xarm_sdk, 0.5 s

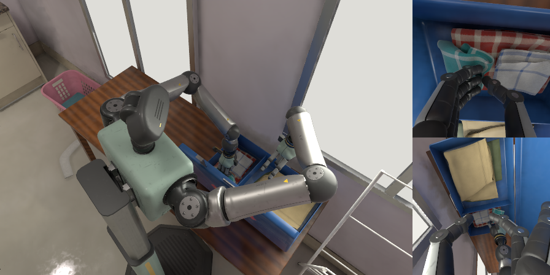R 541 -218 360, 0 6 -100, -100 1 1, 28, tips 0 -24 145, 23 102 129, 0 22 146, -23 102 129. L 465 19 65, 0 -1 -100, 99 14 0, 0, tips 0 11 145, 23 -6 146, 0 -7 146, -23 -6 145. Base. Camera -145 -546 1452, 38 46 -80, 77 -64 0
right.set_servo_cartesian([540.9, -218.0, 359.6, 179.7, 3.5, -90.9])
right.set_gripper_position(187)
right.move_thumb(0.0, -23.7, 144.7)
right.move_index(23.0, 102.3, 129.3)
right.move_middle(0.0, 21.9, 146.0)
right.move_ring(-23.0, 102.3, 129.1)
left.set_servo_cartesian([464.8, 19.1, 64.8, -179.9, 0.8, 98.2])
left.set_gripper_position(0)
left.move_thumb(0.0, 10.7, 145.0)
left.move_index(23.0, -6.2, 145.8)
left.move_middle(0.0, -6.6, 146.1)
left.move_ring(-23.0, -6.0, 145.2)
base.move(0.0, 0.0, 0.0)

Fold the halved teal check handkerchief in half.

right.set_servo_cartesian([540.9, -218.3, 359.6, 179.7, 3.5, -90.9])
right.set_gripper_position(192)
right.move_thumb(0.0, -23.8, 144.6)
right.move_index(23.0, 102.6, 129.0)
right.move_middle(0.0, 22.7, 146.1)
right.move_ring(-23.0, 102.8, 128.6)
left.set_servo_cartesian([486.3, 22.8, 49.6, -180.0, 0.9, 98.2])
left.move_thumb(0.0, 8.1, 144.1)
left.move_index(23.0, -5.9, 145.7)
left.move_middle(0.0, -2.6, 144.5)
left.move_ring(-23.0, -6.9, 145.7)
base.move(0.0, 0.1, 0.0)
